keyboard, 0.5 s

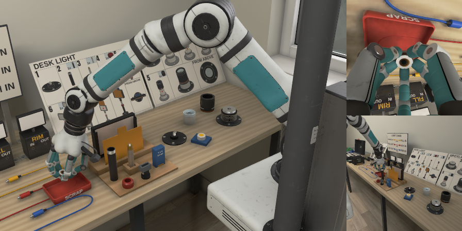R -334 687 927, -34 94 -2, -94 -34 3, 24, tips 0 -20 147, 19 -6 147, 12 16 147, -11 16 146, -19 -6 146. Base. Camera 753, -1 48 88, 100 2 0

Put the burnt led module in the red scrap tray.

> f32 x15
